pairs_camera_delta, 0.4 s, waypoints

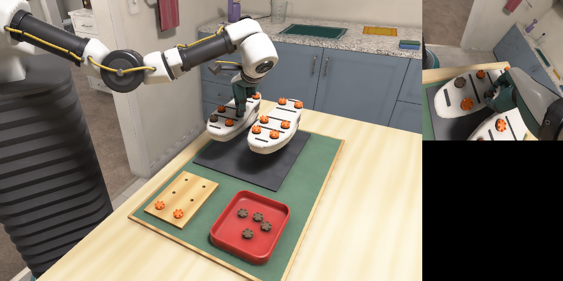R 84 -90 894, 4 83 56, -17 -55 82, 9, tips 15 30 124, 15 63 125, 7 45 63, -10 43 56, -22 41 51. Base. Camera 1445, -4 -83 -56

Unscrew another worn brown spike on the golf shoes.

position x=+0 y=+0 z=-1 rotation rx=-0.7 ry=-9.5 rz=-6.7 grip=-9 thumb thumb_x=+0 thumb_y=+14 thumb_z=-4 index index_x=+3 index_y=-15 index_z=-5 middle middle_x=+0 middle_y=+0 middle_z=+0 ring ring_x=+0 ring_y=+0 ring_z=+0 little little_x=+1 little_y=-1 little_z=+1 | base forward=+0 left=+0 turn_left=+0.0
